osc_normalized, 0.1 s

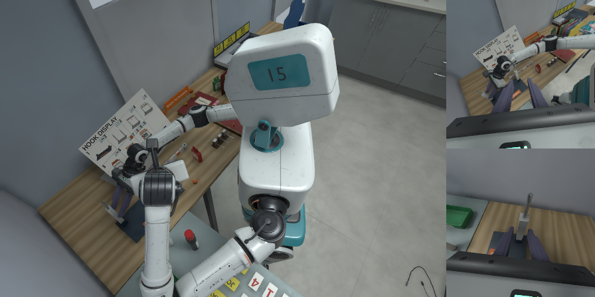R 622 159 121, 34 63 -70, 88 -47 0, 38. L 373 115 416, 35 -61 -71, -87 -50 0, 38. Base. Camera 106 470 1012, 13 -59 -79, -99 -15 -5

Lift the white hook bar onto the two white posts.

[-0.022, -0.047, 0.051, -0.003, 0.006, -0.007, 0.40, 0.000, 0.000, 0.000, 0.000, 0.000, 0.000, 0.40, 0.000, 0.000, 0.000]
